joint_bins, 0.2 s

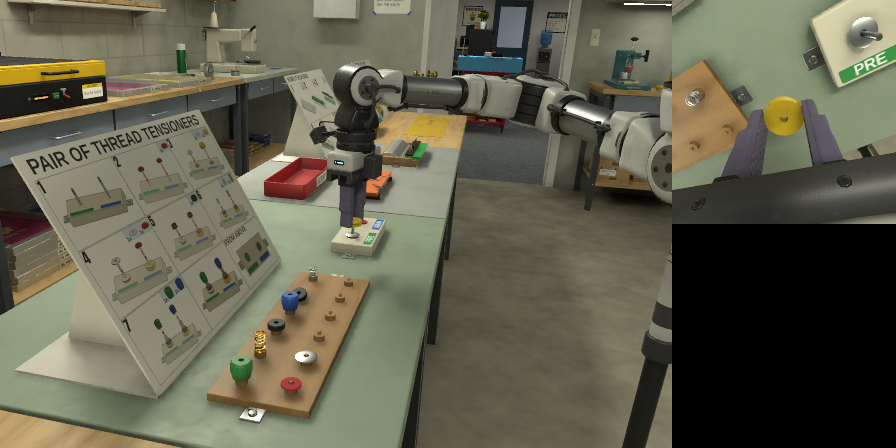R joints 80 96 -84 103 -83 94 -124, 681 -232 93, 0 0 -100, -53 -84 0, 32. Torso joints 563. Camera 781 711 399, -7 -94 -32, -100 7 3

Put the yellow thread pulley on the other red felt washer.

140 129 130 116 128 130 104 59 128
